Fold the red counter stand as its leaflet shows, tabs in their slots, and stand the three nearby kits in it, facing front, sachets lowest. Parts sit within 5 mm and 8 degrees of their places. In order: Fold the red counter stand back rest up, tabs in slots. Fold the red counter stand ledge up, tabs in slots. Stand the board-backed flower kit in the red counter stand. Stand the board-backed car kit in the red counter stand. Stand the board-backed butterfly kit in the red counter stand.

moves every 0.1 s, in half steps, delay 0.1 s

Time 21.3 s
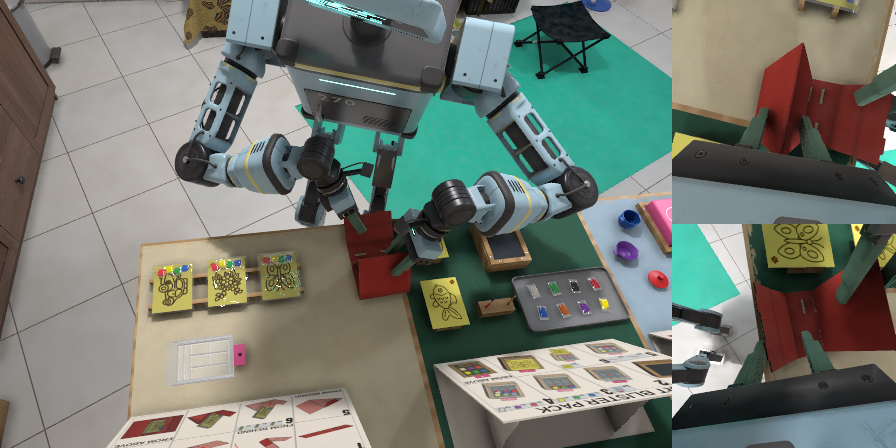C559 R530730392552584482520468407049e433717420 L546728364458589482479510597043e641697396

R508492457514502502500
R504496472508500501500
hold
hold
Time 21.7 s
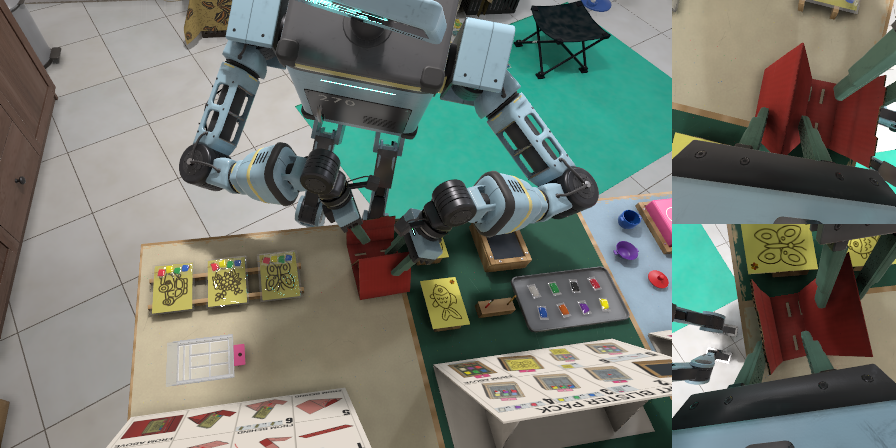C559 R532728386551586489520476405048e438713415 L546728364457589482479510597043e641697396

hold
R500504503514502502460
R499506508526502506460
R498502511532500507460
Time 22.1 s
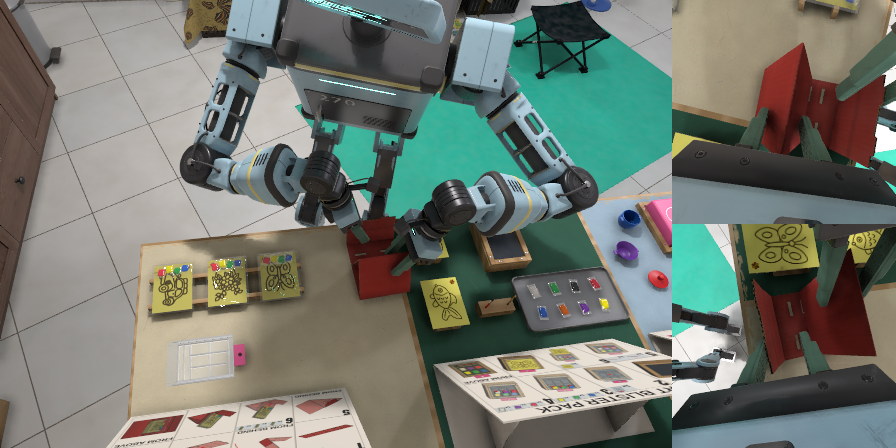C559 R531728387549587494520482404036e438713415 L546728364458589482479510597043e641697396

R497502512532500507471
R496508515532500507500
R495516521532500507500
R495526524532502507500
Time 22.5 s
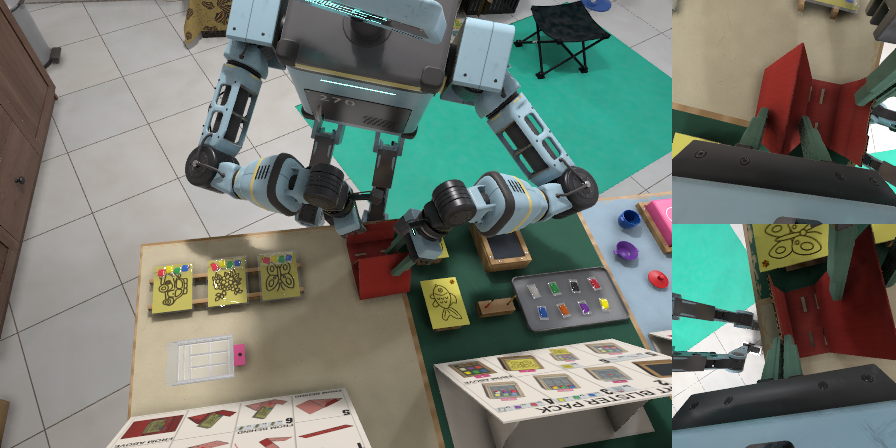C559 R530729391544588517521509403003e442711413 L546728364458589482480510597043e641697396

R495534521529502506500
R498538514521502505500
R497538507512502503500
R498528501
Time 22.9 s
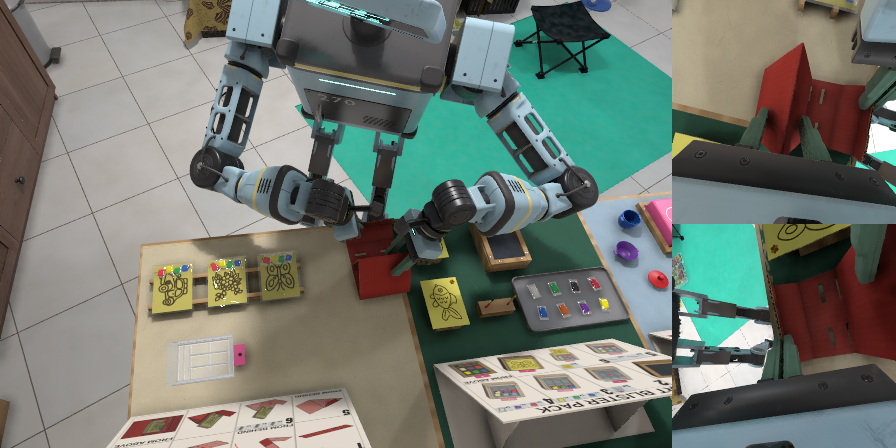C559 R530734395542586531520524405003e444713413 L546728364458589482480510597043e641697396

R500514497501502502500
hold
hold
R500504493483500497540
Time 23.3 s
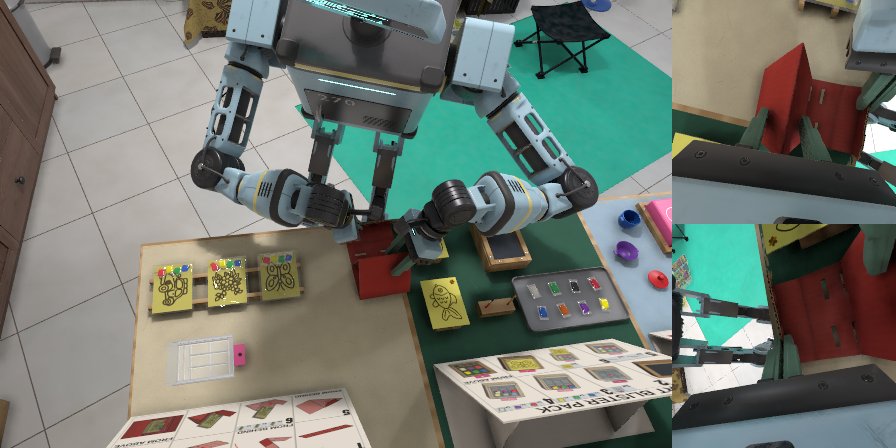C559 R530736395541585532520526406002e444715414 L546728364458589482480510597043e641697396

R500504490468500493540
R502506489463502493540
R501508494464500494527
R501508494464500494500
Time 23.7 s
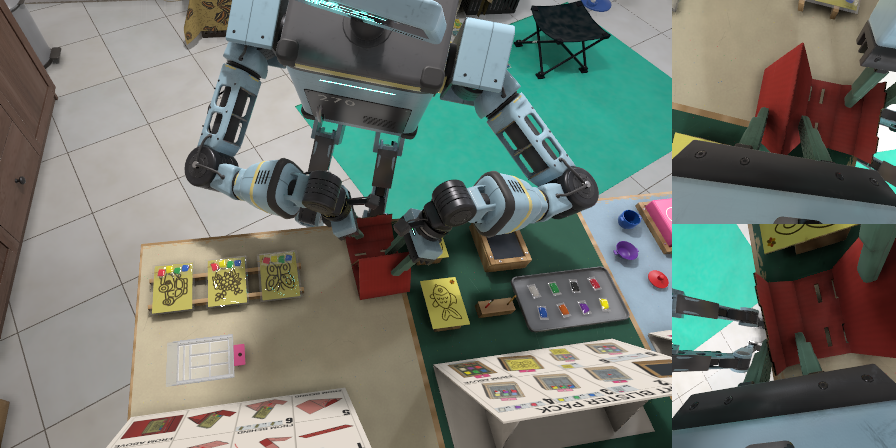C559 R530737394545588513520504402039e440715416 L546728364458589482480510597043e641697396

R501504492465500493500
R503502488464498491500
R504498482465498493500
R505490476472500496500
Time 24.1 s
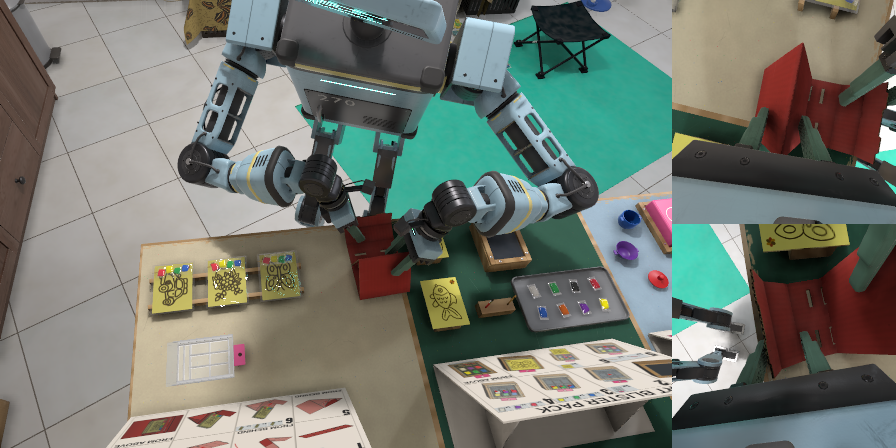C559 R530737392550586490520477405045e435718420 L546728364458589482480510597043e641697396

R506482474480500497500
R504476472488500497500
R505474469488500497500
R507480468483500497500
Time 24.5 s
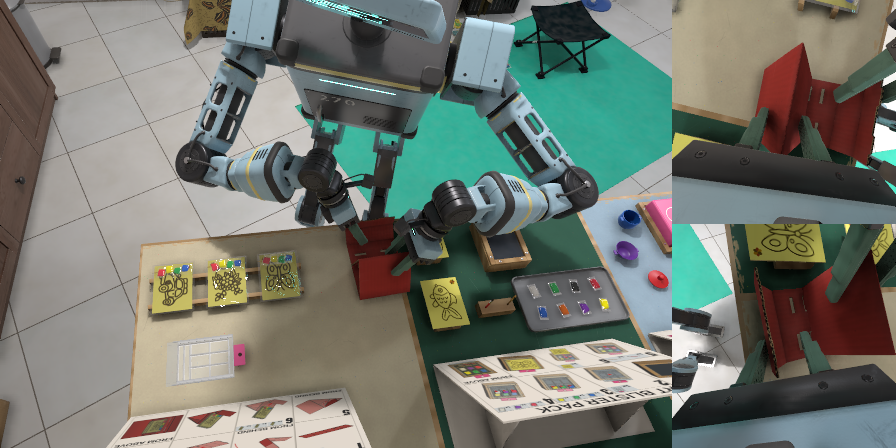C559 R531733387553582478519463409045e434717420 L546728364458589482480510597043e641697396

R507484465476500495500
R507490468470500492500
R506492474468500493500
R503494483478500496500
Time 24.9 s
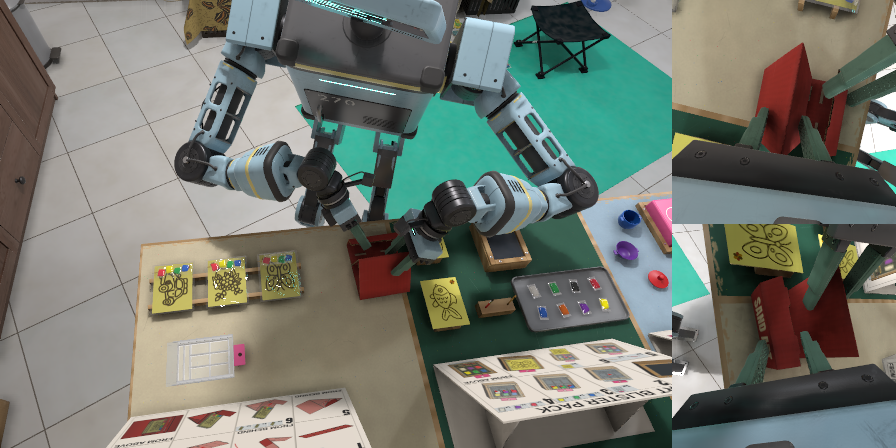C559 R533730380556573461517444419045e433717421 L546728364458589482480510597043e641697396

hold
hold
hold
hold
R500508500511500502484
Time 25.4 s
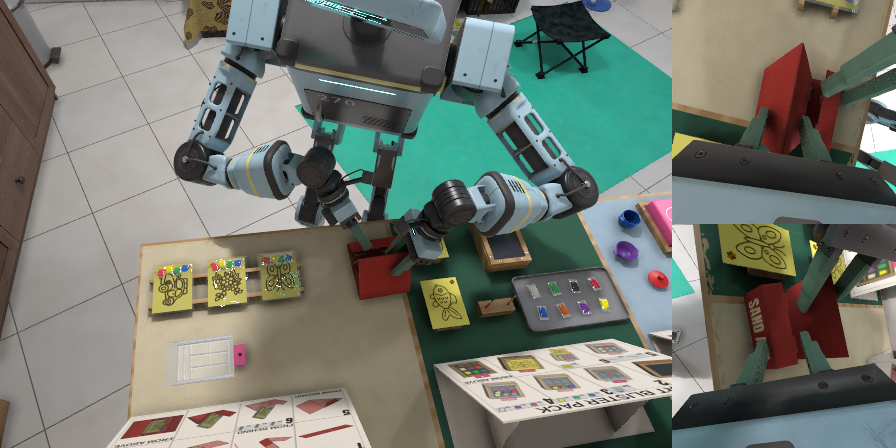C559 R533729380557571459517441421045e432718422 L546728364458589482480510597043e641697396

R500512503524502505500
R502520499532502507500
R501522492535502507500
R500524493535500507500
